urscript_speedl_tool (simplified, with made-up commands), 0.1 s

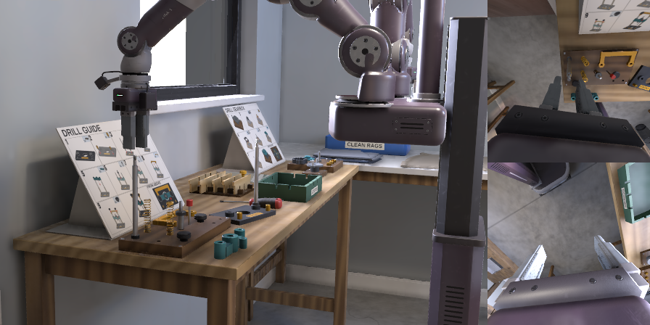R 477 102 1892, 0 100 0, -82 0 58, 94. L -241 165 1365, -1 100 0, 54 1 84, 30. Base. Camera 407, 0 15 99, 100 -2 0

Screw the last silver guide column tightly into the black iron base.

right: speedl(in_tool([0.002, 0.003, 0.000, 0.00, 0.00, 0.00]), a=5)
right: rq_move(0)
left: speedl(in_tool([0.007, -0.001, 0.024, 0.00, 0.00, 0.00]), a=5)
left: rq_move(172)
set_base([0.000, 0.000, 0.00])
